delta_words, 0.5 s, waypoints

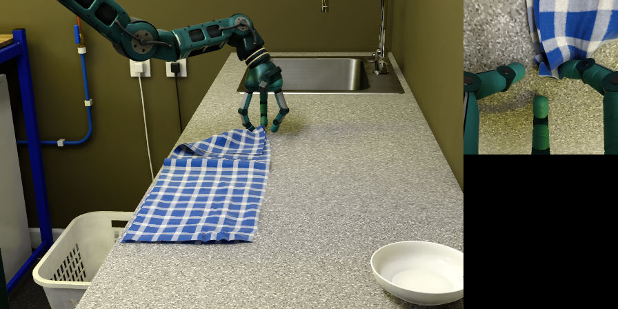R 67 502 1589, 0 100 0, -85 0 53, 43, tips 0 -28 153, 29 17 153, -25 14 152. Camera 1432, -1 34 94, 100 3 0

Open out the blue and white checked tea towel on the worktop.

R left 9 up 36 near 28 close 4t500500500i495497500m500499500
